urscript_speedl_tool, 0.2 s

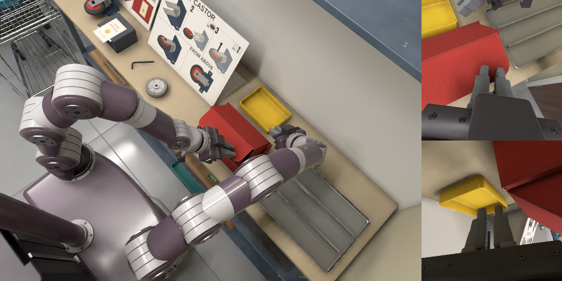R 275 967 460, -28 72 64, -92 -2 -38, 12. L 102 887 350, 70 71 9, 13 -1 -99, 12. Base. Camera 1073, 5 92 40, 100 -5 0

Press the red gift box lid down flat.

speedl(in_tool([0.013, 0.035, 0.102, 0.00, 0.00, 0.00]), a=5) # right
rq_move(222) # right
speedl(in_tool([-0.001, 0.001, -0.002, 0.00, 0.00, 0.00]), a=5) # left
rq_move(222) # left
set_base([0.000, 0.000, 0.00])
